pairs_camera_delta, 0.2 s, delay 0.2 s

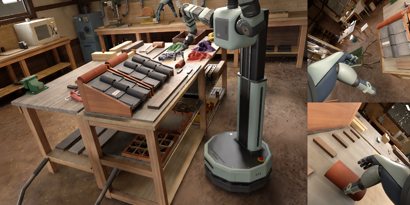R 227 -384 2124, 6 95 30, -89 -9 44, 74, tips 13 -4 105, 18 83 105, 3 82 105, -11 83 102. L 67 -431 1195, 14 89 44, 94 -26 22, 81, tips 13 10 103, 18 -89 104, 3 -89 105, -11 -90 102. Base. Camera 1516, -14 -89 -44

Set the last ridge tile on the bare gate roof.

R: position x=+11 y=+31 z=+13 rotation rx=+0.5 ry=+0.9 rz=-0.3 thumb thumb_x=+0 thumb_y=+0 thumb_z=+0 index index_x=+0 index_y=+0 index_z=+0 middle middle_x=+0 middle_y=+0 middle_z=+0 ring ring_x=+0 ring_y=+1 ring_z=+0 | L: position x=+0 y=+0 z=+0 rotation rx=-0.1 ry=+0.0 rz=+0.0
